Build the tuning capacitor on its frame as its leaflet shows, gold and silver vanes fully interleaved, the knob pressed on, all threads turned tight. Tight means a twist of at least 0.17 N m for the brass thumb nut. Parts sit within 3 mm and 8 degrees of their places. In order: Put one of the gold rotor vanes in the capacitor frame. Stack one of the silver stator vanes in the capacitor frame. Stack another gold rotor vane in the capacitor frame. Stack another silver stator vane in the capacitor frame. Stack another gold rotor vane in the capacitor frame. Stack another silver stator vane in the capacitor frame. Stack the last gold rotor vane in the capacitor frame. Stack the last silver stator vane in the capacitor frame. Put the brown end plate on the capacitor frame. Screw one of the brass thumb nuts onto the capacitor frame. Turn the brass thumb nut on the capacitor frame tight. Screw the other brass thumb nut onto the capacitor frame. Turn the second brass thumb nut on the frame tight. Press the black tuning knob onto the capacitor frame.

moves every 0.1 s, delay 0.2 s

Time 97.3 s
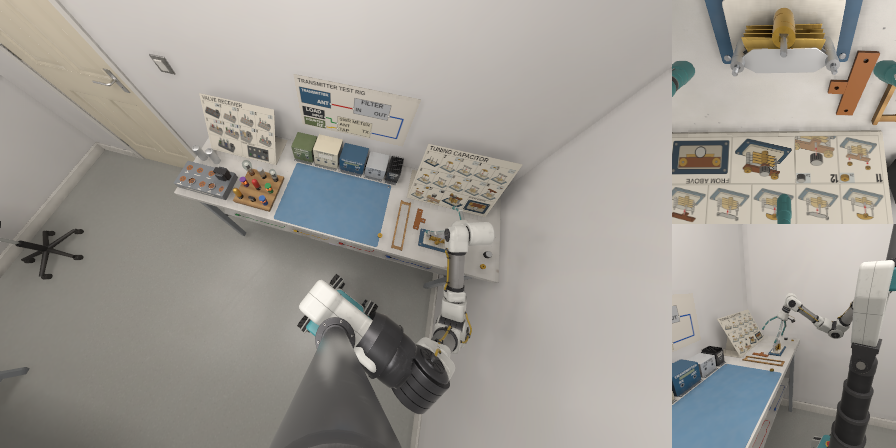C568 R627743344513590542430478568175t500405699i582548700m418547700e603724236

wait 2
R495495505t500505500i495497500m506497500
R491492510t500511499i490494500m510494500
R486492516t500511499i489494500m511494500
R484496518499498500500t500511500i490494500m510494500
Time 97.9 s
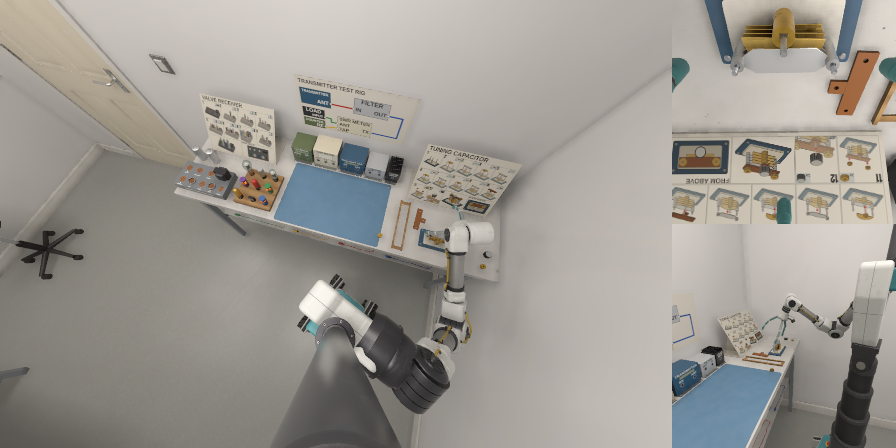C568 R626742345513590542430478568171t500408700i580546700m421545699e602724238

R483498520498493501500t500512500i490494500m511494500
R483499520497488501500t500513500i490494500m511494500
R484499521495482501500t500512500i490494500m511494500
R485499521493477501500t500513500i489494500m511494500
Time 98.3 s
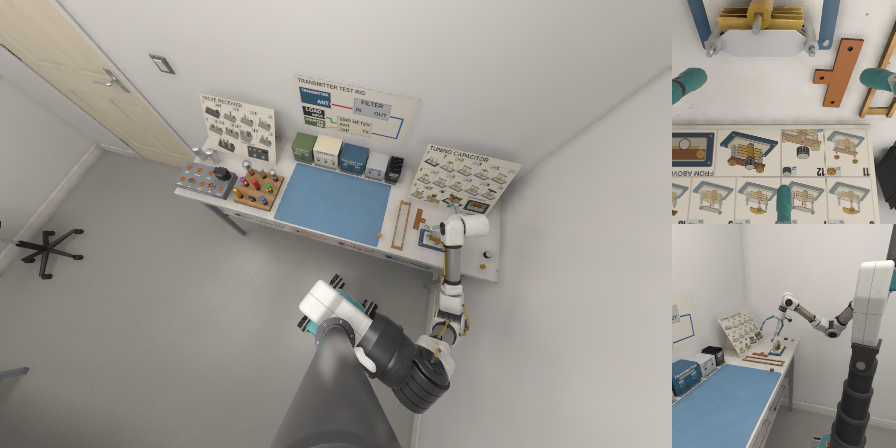C568 R621741351510591541427479565136t500425699i565537699m436537699e602722245

R485499522492474500500t500513500i489494500m511494500
R484499522492472500500t500512500i489494500m511494500
R484502521492472499500t500512500i489494500m510493500
R485505520492471499500t500512500i490494500m510493500
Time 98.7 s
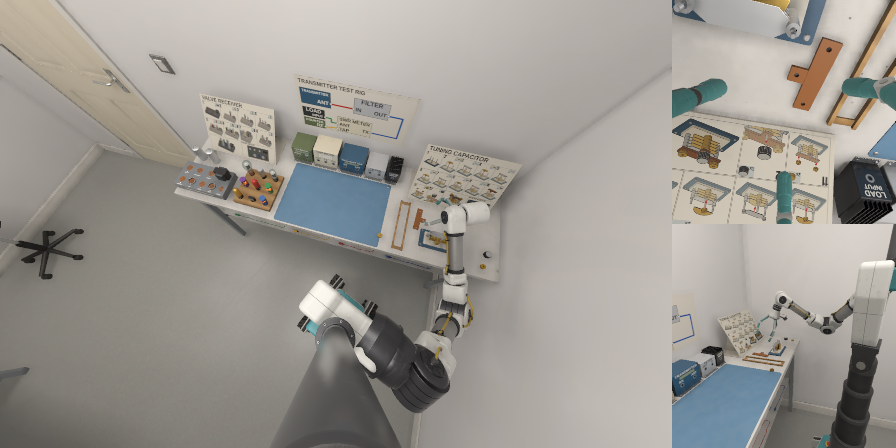C568 R615741358499594534412483544103t500442699i551529699m451529699e605714254

R486510518492471498500t500512494i490494496m510494492
R488515516493472497500t500512482i490494485m511494481
R491519512493472496500t500512471i490494475m510494471
R494522508493472495500t500508481i492495481m506497485
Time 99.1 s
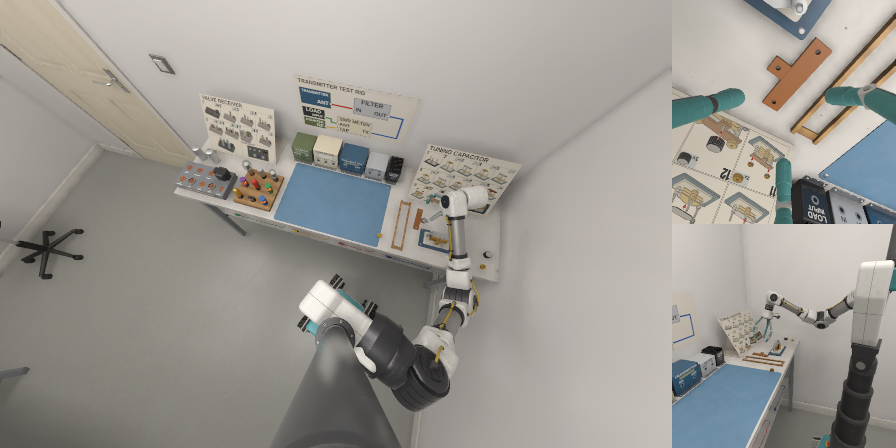C568 R609744364490597522401488511069t500459695i536521696m466520694e606706264

R497523504494472495500t500503500i496497498m503498499
R497525502494472494500t500501496i500500496m500500495
R498524501495471494500t500500498i500500499m500500499
R497525501495472493500t500504496i495497496m504498498
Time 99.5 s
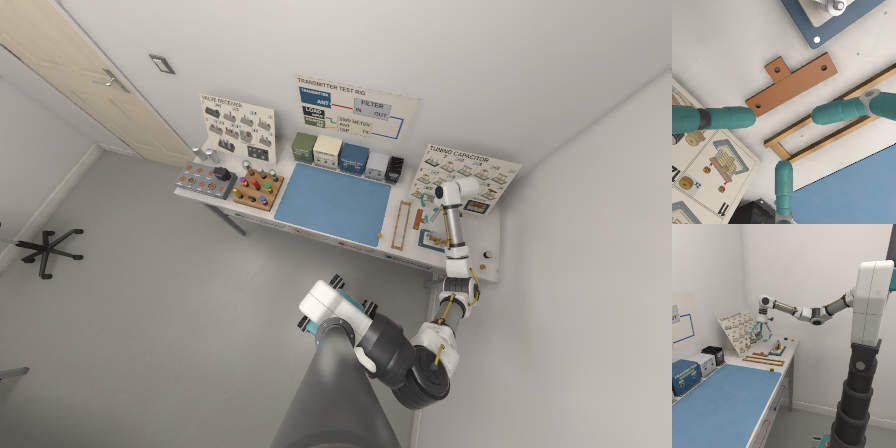C568 R608753366490599510403493477048t500469676i527515678m474515676e605701270

R498524501496475493500t500501497i500500495m500500497
R497525500497478494500t500500499i500501499m500500499
R498522500498484495500t500503498i497499499m503498498
R498520500499489497500t500500499i500500497m499500498
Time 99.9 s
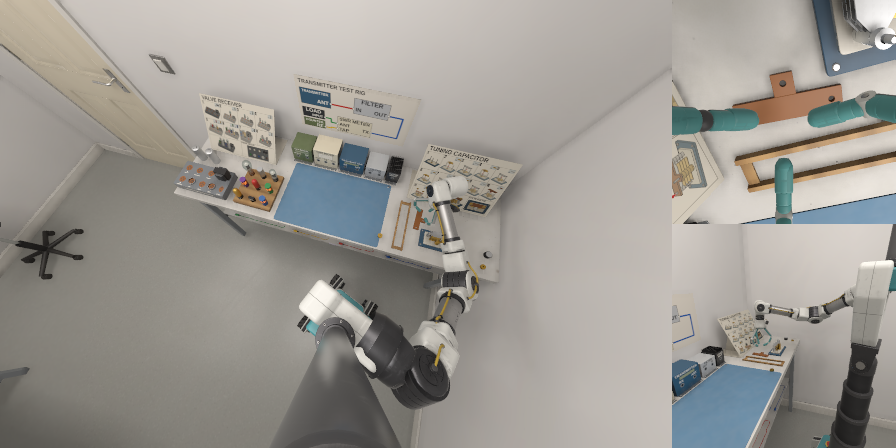C568 R607763366497600501416498446044t500472669i525514671m476514670e604700274

R498512500t500500499i499499498m501500499
Rt500498500i502501497m498502499
Rt500499499m499501499
hold
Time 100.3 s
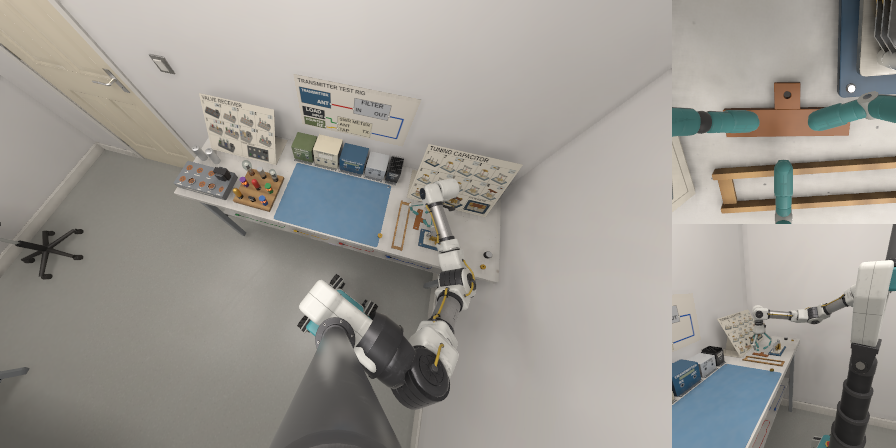C568 R608769366500600500424500435043t500472668i524514669m476514669e603700274

hold
R499508500
R499517499
R498523499500499500500
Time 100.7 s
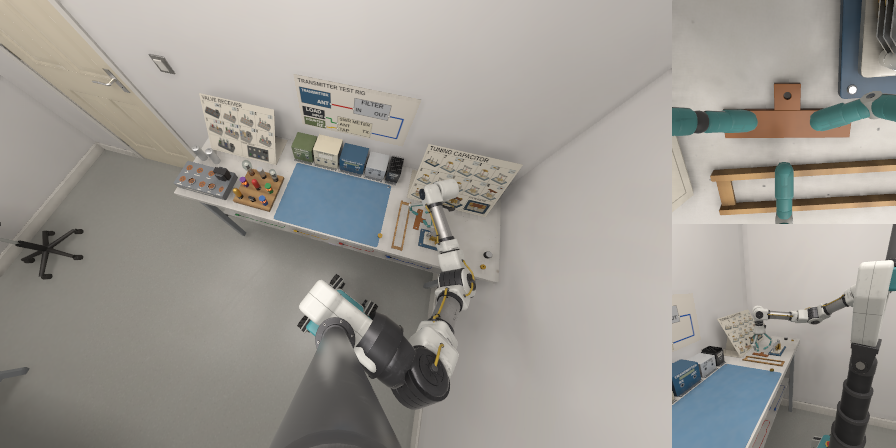C568 R608770366500600500424500436045t500471667i525514668m475515668e602701274

R498523499
R498520500
R499515500
R499508500
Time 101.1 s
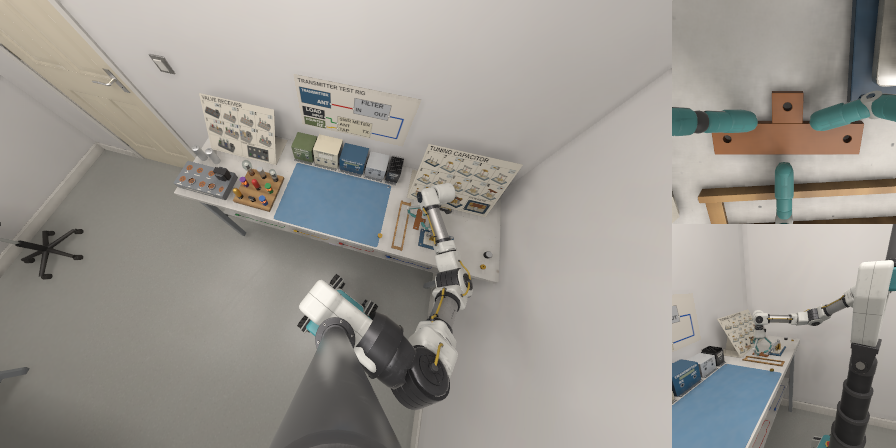C568 R607778366500600500424499435045t500471667i525514668m475515668e600703274

R498504499
Rt500499501
Rt500499502
hold
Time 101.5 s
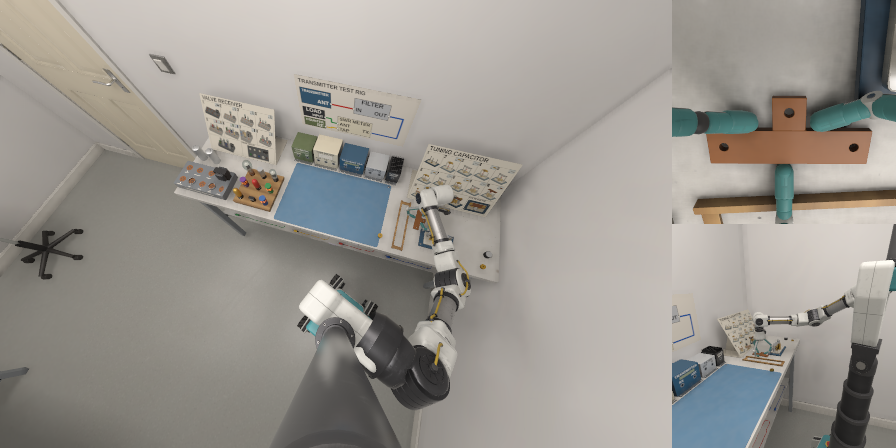C568 R608780367500600500424500435044t500472666i525514667m475515667e600703275

Rt500501502i498499501m502499501
Rt500504501i496498500m504497500
Ri496497500
R498504498t500504501i500500501m499500500
Rt500504501i501501500m499500500
Rt500504501
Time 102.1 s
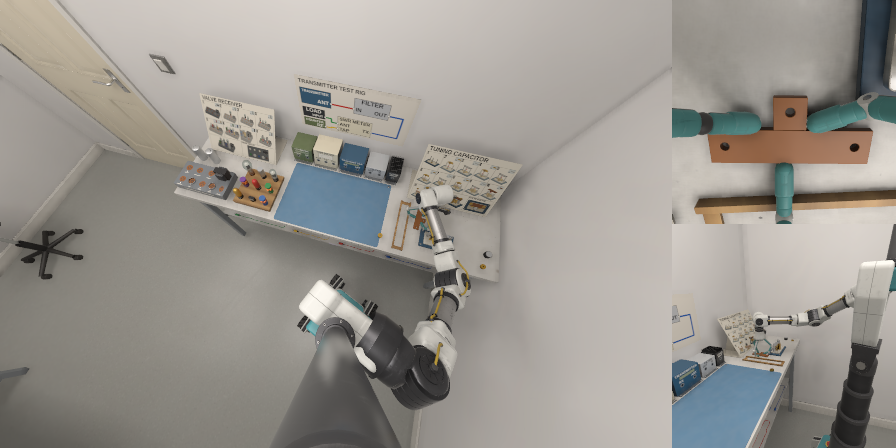C568 R608780367500600501424501435039t500475667i522512667m477513667e600703275

Rt500504501
Rt500501500i498499499m502499499
Rt500503498i493496497m507496497
Rt500507496i489494495m511493495
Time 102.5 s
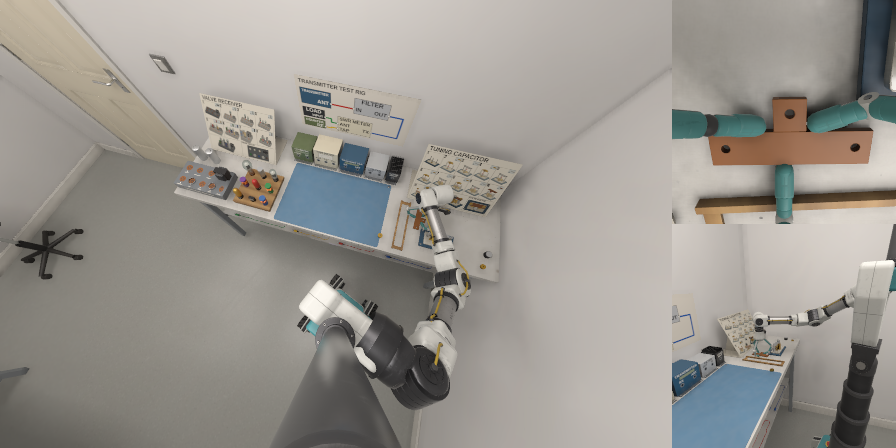C568 R608780367500600501424501435038t500479667i523513667m476514667e600703275

R498501498t500508497i489494496m512493495
R499491498m513493496
R499477499i490497496m512494496
R499457499i490498496m513493495
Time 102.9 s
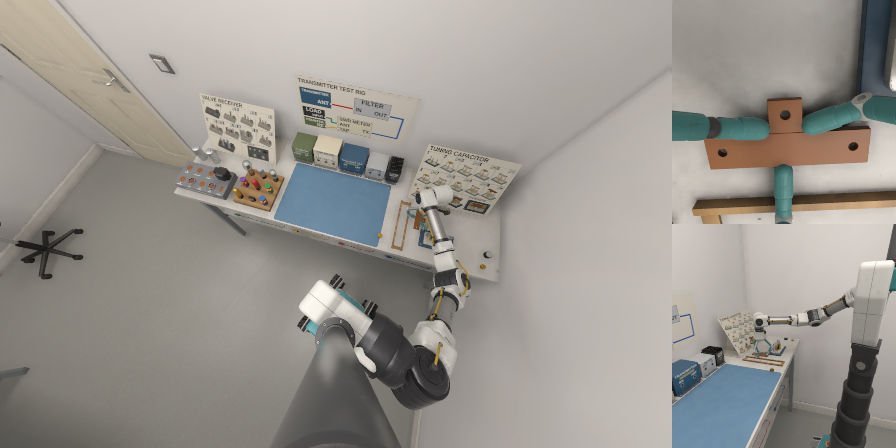C568 R608780366500600500424500435032t500482664i520509666m477513666e600703275

R499442499i490499496m514493494
R502439493
R506447486500501500500
R511466480500505500500t500503499i489500496m513494495
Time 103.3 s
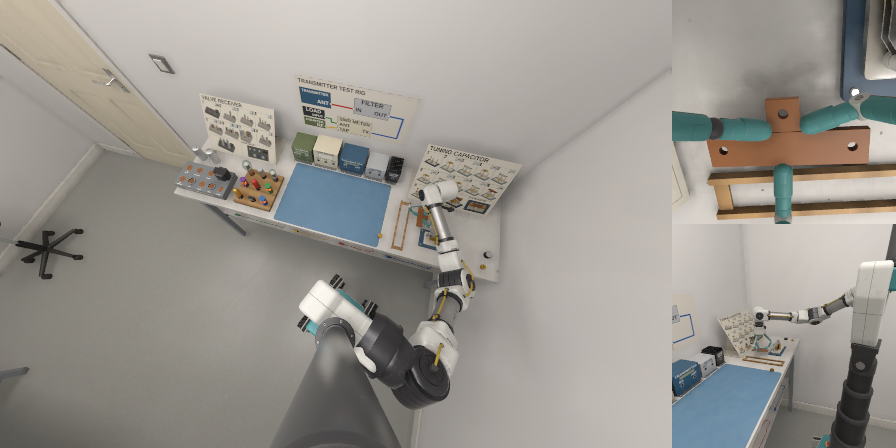C568 R608765366500600500424500435031t500483664i519509666m476513667e605699273

R513484476499512500500
R514495475499526500500
R514498475499538500500m514494494e512505478
R514499475500547500500e517499476
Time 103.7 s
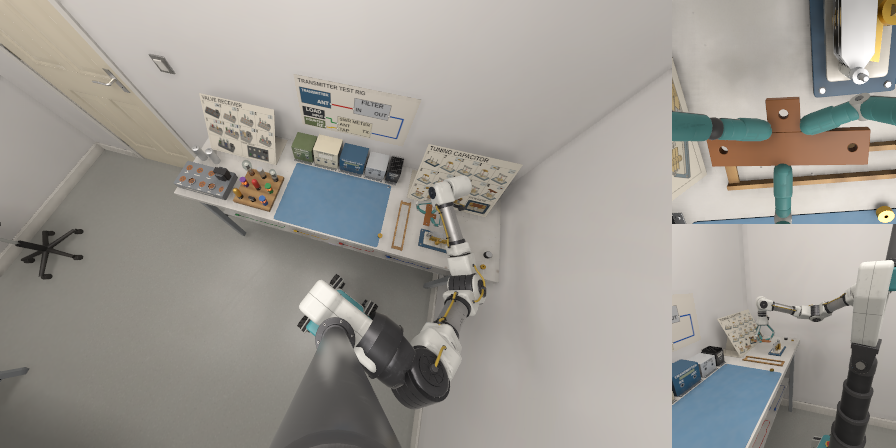C568 R612754359500600500418500442031t500483665i519509666m476513667e610699267

R514499474500550500500i489501495e520495475
R514499474500551500500e518496475
R513499475499551500500e518493475
R513499475499551501500e514497476
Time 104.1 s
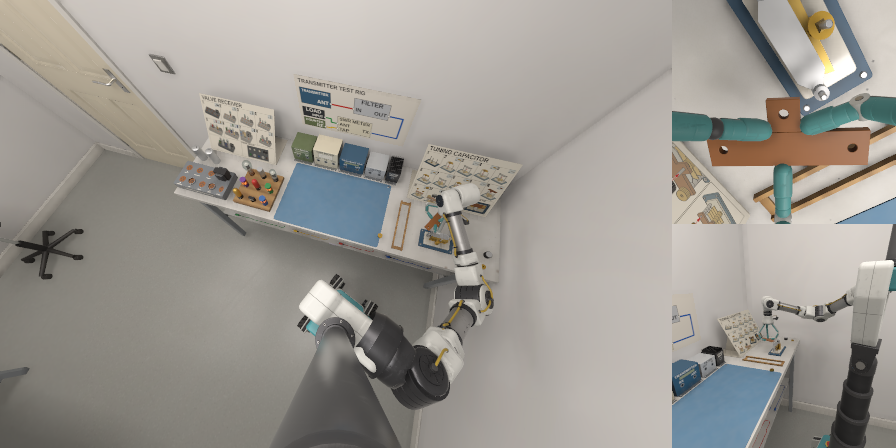C568 R618754350500600500400500496031t500483665i519510666m476513667e616699258

R513499476500550500500t500502500i489501495e515494476
R513499477500541500500e512497477
R511498480500530500500e509498480
R506499487500517501500
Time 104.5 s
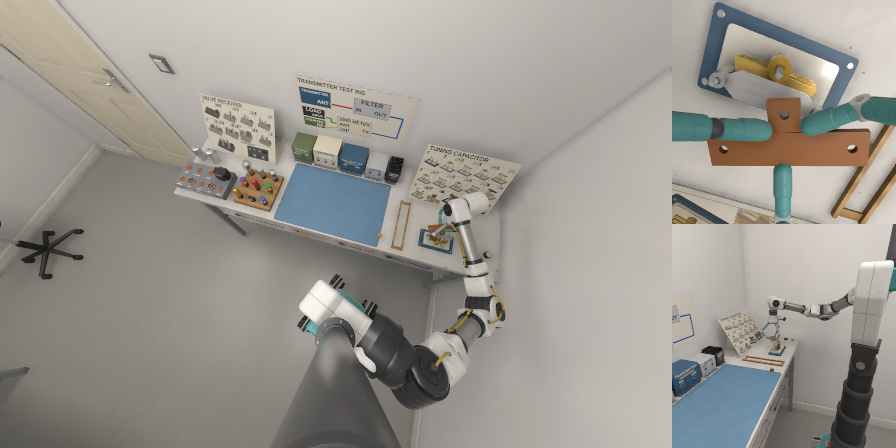C568 R623754341500600500417500555031t500483665i519510666m476513667e621697249

R502499494499508500500
hold
hold
hold
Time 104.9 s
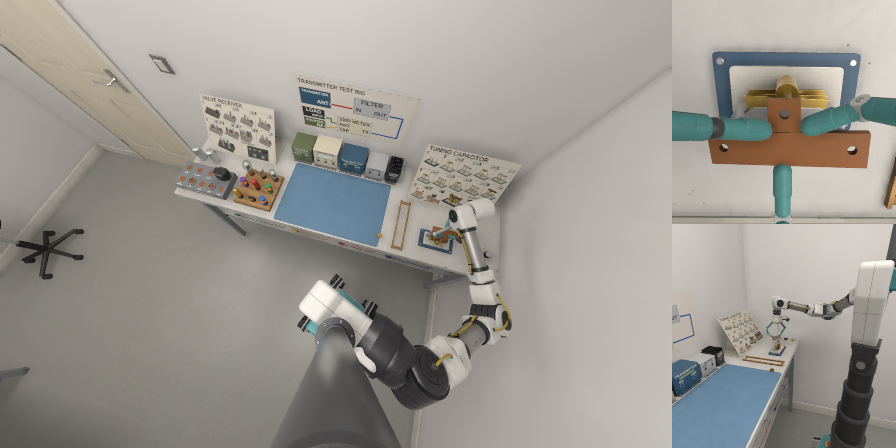C568 R625754337500600500430500572031t500483665i519510666m476513667e622697247

R498500499499501498500
R497502500498502495500t500501500m515495493
R496503500497502493500
R496503501496503493500e500495508
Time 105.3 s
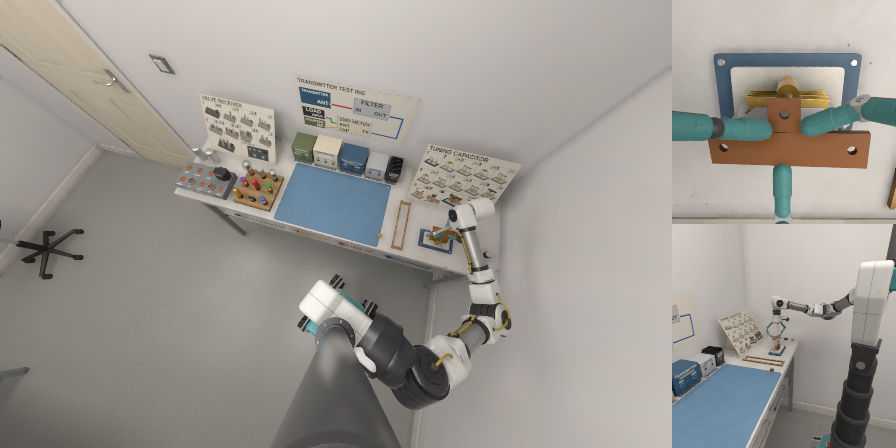C568 R625755337501600499431502572031t500483665i519510666m476513667e622698248

R497504500497502495500i489501496e503492505
R498506500e504492502
R499508499
R499510499
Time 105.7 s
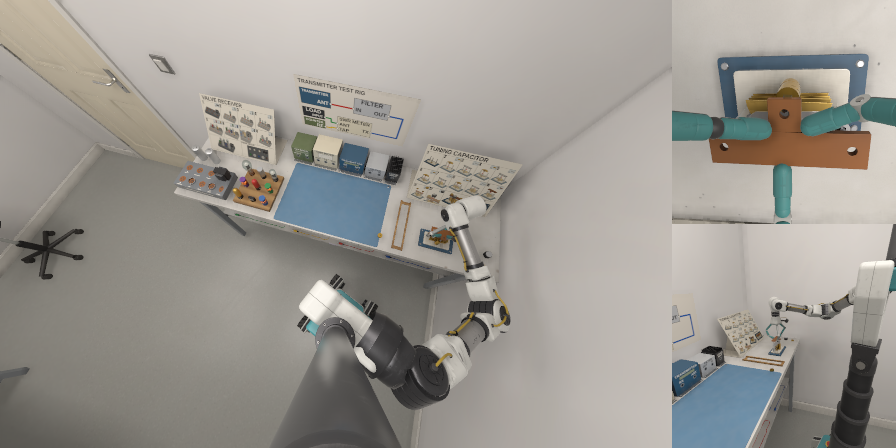C568 R625756337509599495433510574031t500483666i519510666m476513667e622696249

R499510500
R498511500
R498509500500500499500
R498508500m516495493
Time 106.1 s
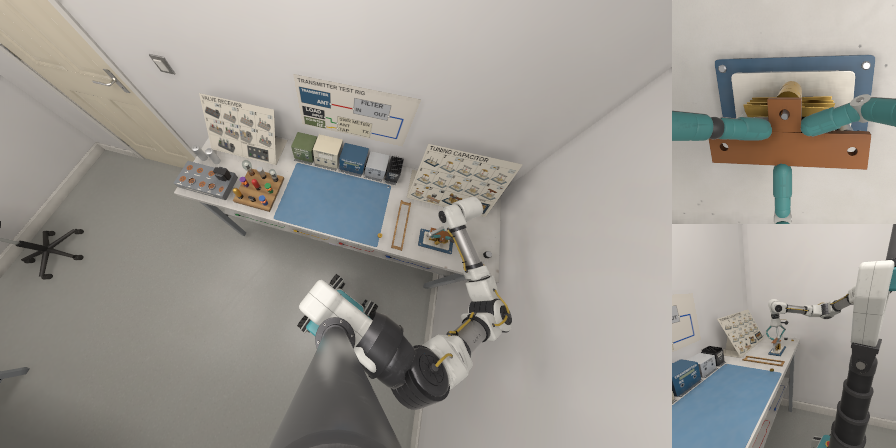C568 R625760337509599494433510574031t500483666i519510666m476513667e622697249

R499504500
hold
hold
Rm516495492
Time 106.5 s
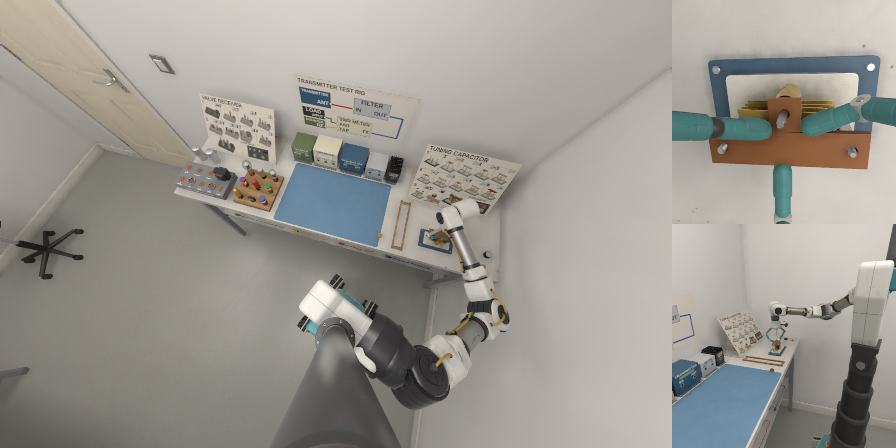C568 R625763337510599494433511574031t500483666i519510666m476513667e621698249

R498499500
Ri492500497m512496495
R498500500t500501500i497500499m504499499
Rt500499500i501500500m500500501
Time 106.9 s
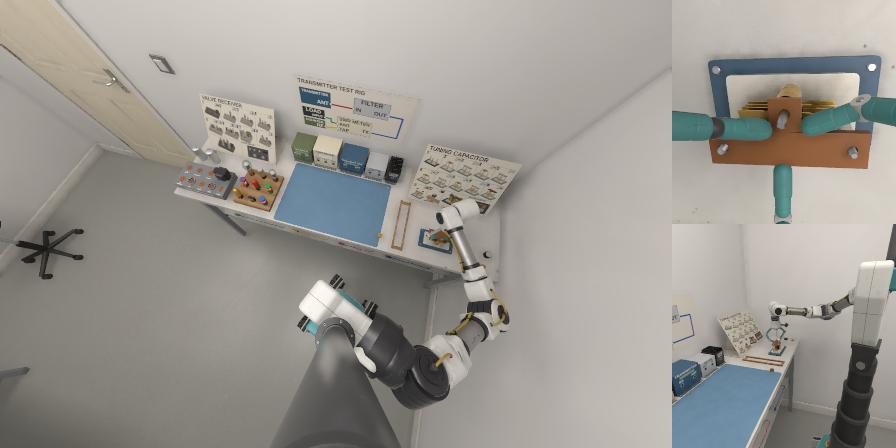C568 R625763337510599494433511574031t500483666i519510666m476513667e621698249

Rt500498500i501501500m499501500
R499499500t500497500i502502500m499501500
R499498499t500497500i502502500m498501501
R499495500t500497500i503502500m497502506
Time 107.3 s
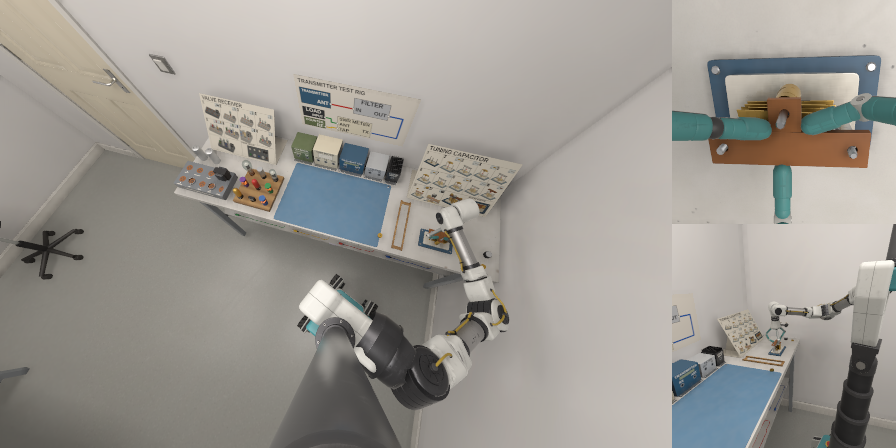C568 R625763337510599494433511574034t500481666i520510666m474514667e621698249

R499486500
R498477500t500495501m501500500
R498466500i501501501m503499495e509484501
R498462499t500496501m504499495e513475501
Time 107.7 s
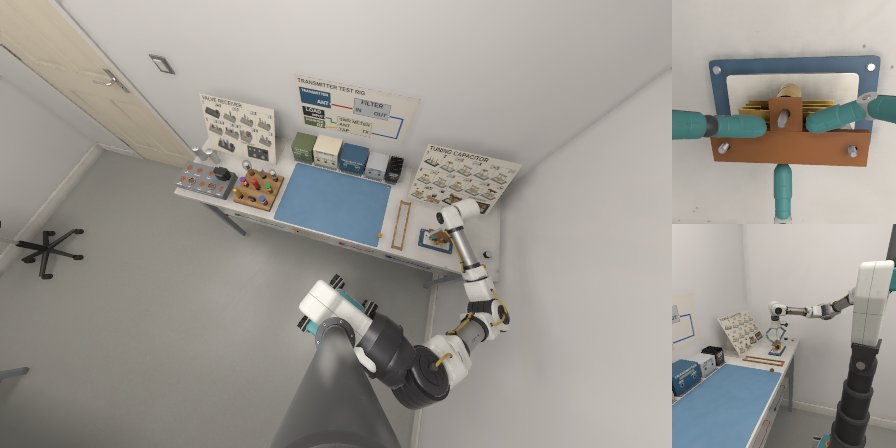C568 R625761337510599494433510574041t500478666i523513666m471516673e622696249

R499471499t500498501m503499498e511477501
R499485499
hold
hold
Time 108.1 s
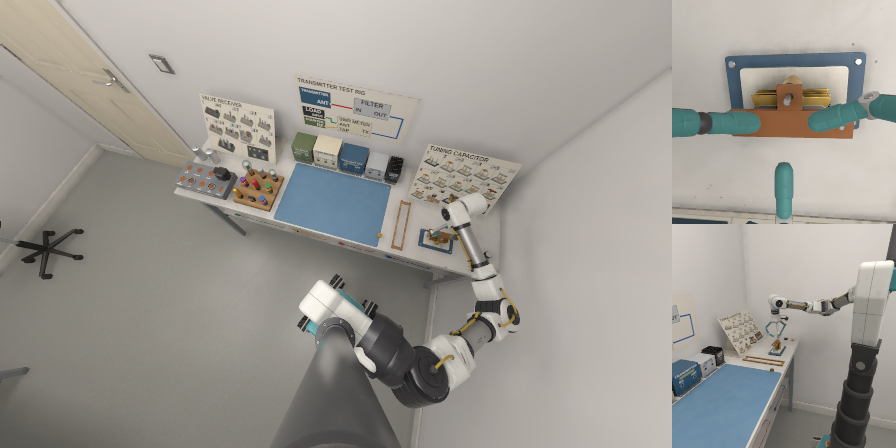C568 R625750337510599495433511574042t500473667i524513667m476514668e625690250

hold
Rt500497504i502502504m498501504
Rt500482518i514509518m486508518
Rt500457529i536521529m464521529
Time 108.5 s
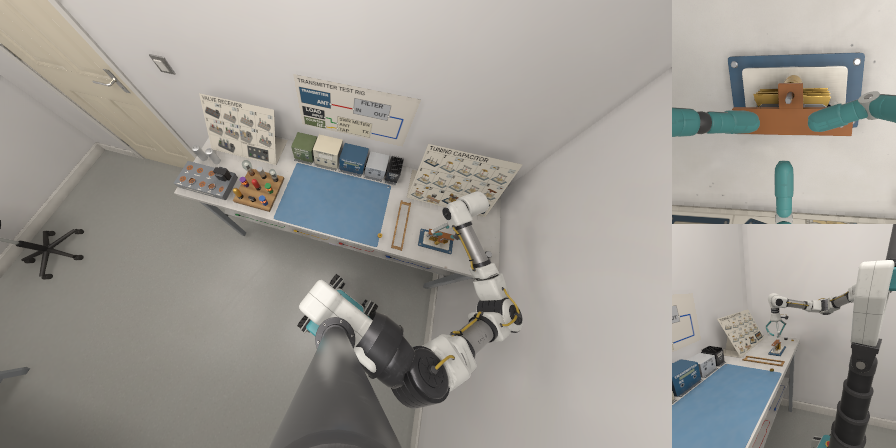C568 R625750337510599494433511574044t500472669i524514669m476514669e625689250

Rt500445524i543525525m457525525
Rt500458511i535520512m465520512
Rt500480502i522512502m478513502
Rt500492499i511506499m489506499
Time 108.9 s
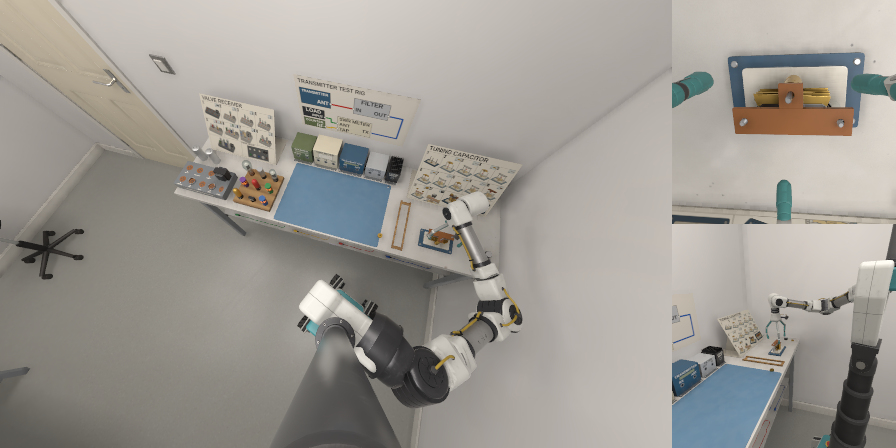C568 R625750337510599494433511574158t500411700i572542700m428542700e625689250

hold
Rt500498500
R497493500t500507500i495497500m504498500e503495500
R494484500t500513500i490494500m510495500e507485501
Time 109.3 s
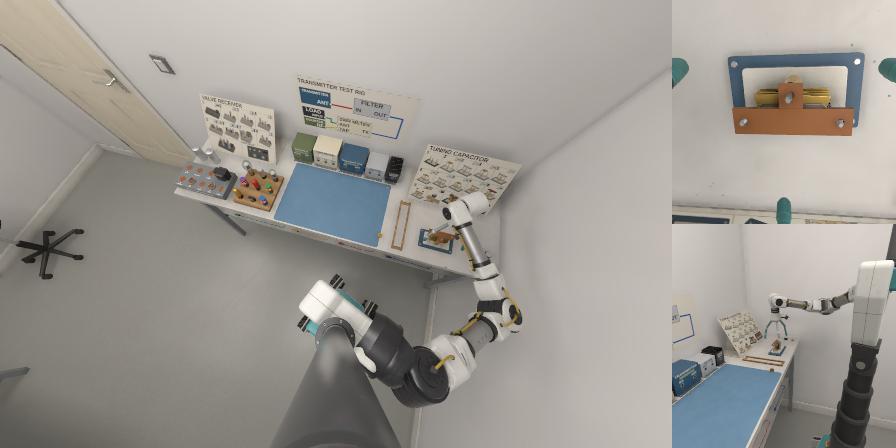C568 R625750337510599494433511574175t500403699i583548699m417548700e625689250

R482480502t500512500i489494500m510494500e509477503
R462484503500499500500t500511500i490494500m509494500e506477507
R444491504500496501500t500512500i490494500m509494500e503479511
R433496505501492502500t500512500i490494500m510495500e498488514
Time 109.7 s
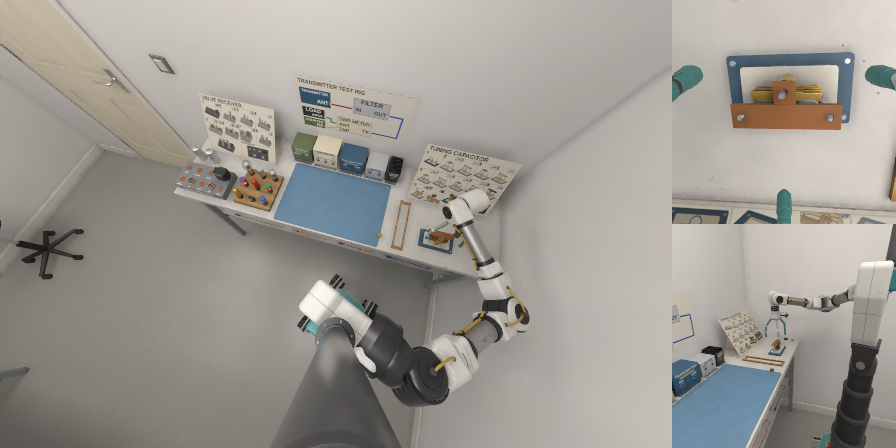C568 R619744337510599495433511574150t500419699i570540700m429541700e627683251

R430499505501489503500t500512500i490494500m510495500e493498517
R429501505501487503500t500512500i490494500m510495500
R430505505501486504500t500512500i490494500m510494500
R431513504501485504500t500512500i490494500m510494500
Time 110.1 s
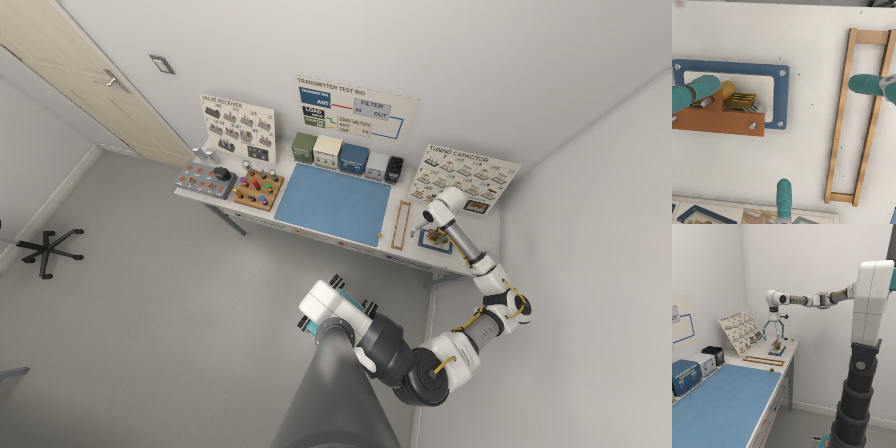C568 R596744339508600497425508565118t500436699i556532699m442534700e625681258

R434521504501485504500t500512500i489494500m510494500
R436527505501485503500t500512500i489494500m510494500
R439531505501485503500t500512500i490494500m510494500
R443531505501486503500t500512500i490494500m510494500
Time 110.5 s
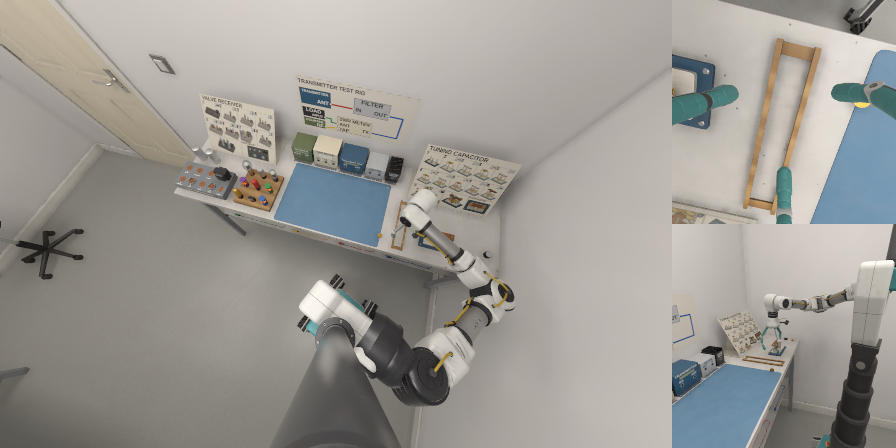C568 R572751341504600499414504550086t500453699i542525699m455526700e618687265

R454530503500488504500t500512500i490494500m510494500
R470526502500490503500t500512500i490494500m511494500
R485519501t500512500i490494500m511494500
R495509500501497501500t500505500i490494500m511494500
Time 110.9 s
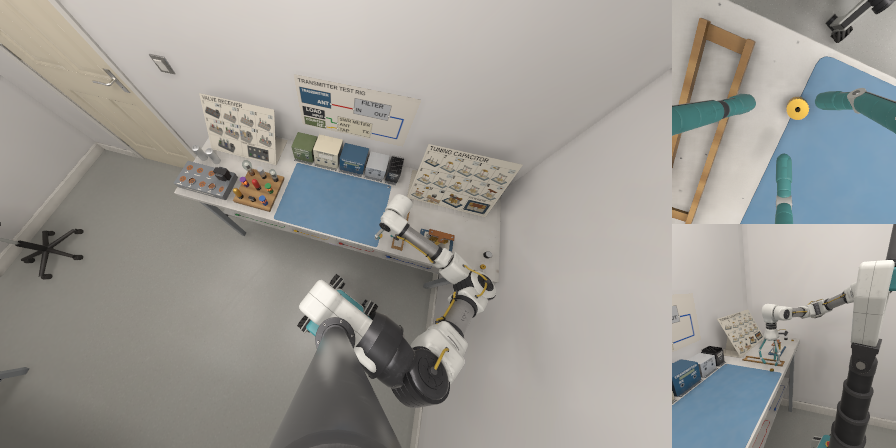C568 R555762342500600499407501536055t500469700i530517700m468518700e611694270

R498502499t500504500i495498500m505497500
Ri497498500m505497500
Rt500506499i495497498m505497498
Rt500501500i499499500m502499500
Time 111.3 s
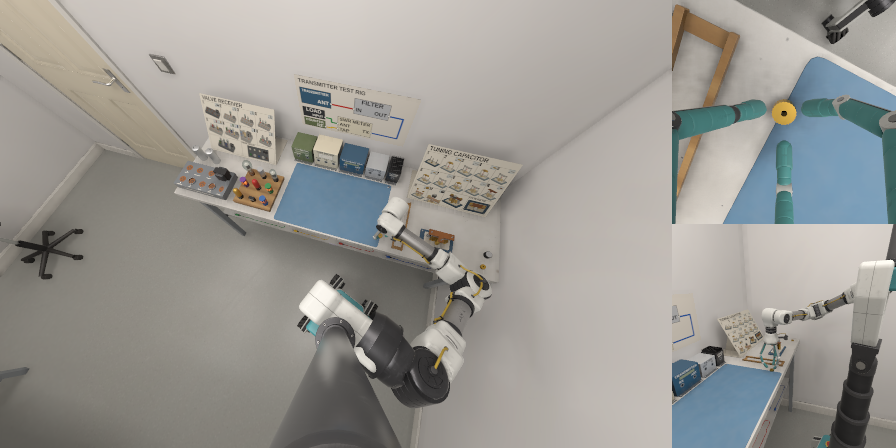C568 R554765342499600500406499533036t500477699i521512700m478513700e611695270

Rt500499500
hold
hold
R499500500
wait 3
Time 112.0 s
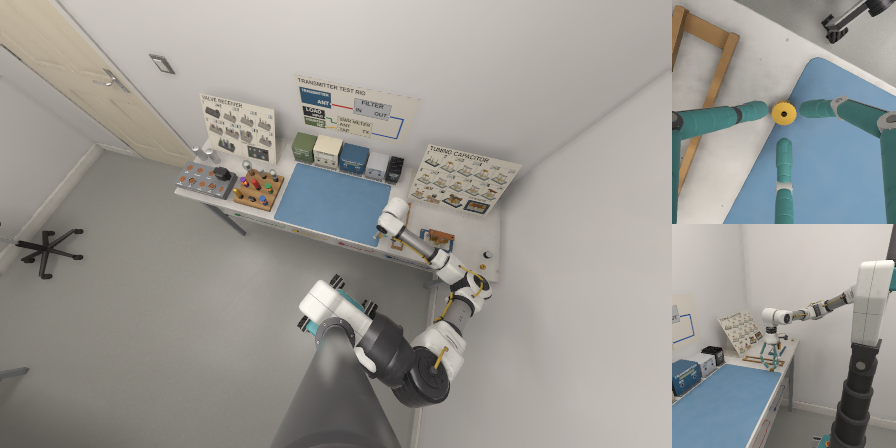C568 R554765342499600500406499533033t500477699i520511699m480512700e611695270

R499506500
R498512500500500499500
R498515500
R498513501
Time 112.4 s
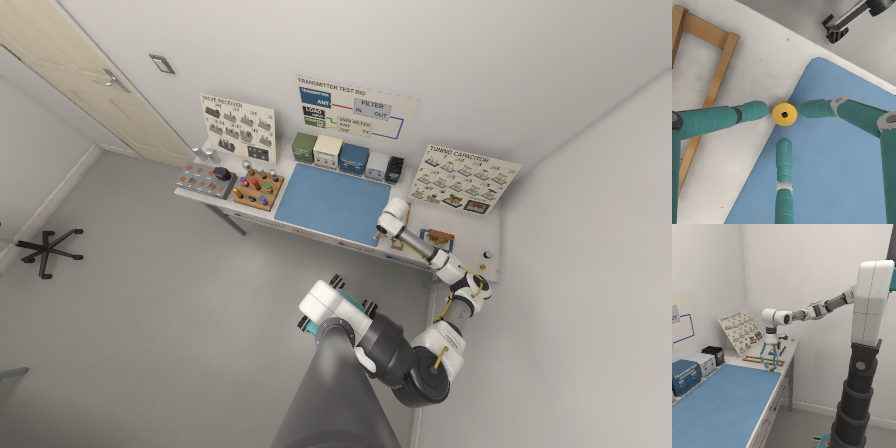C568 R554767342500600500406500533033t500477699i520511699m480512700e610696270

R498508500
hold
R499500500
hold
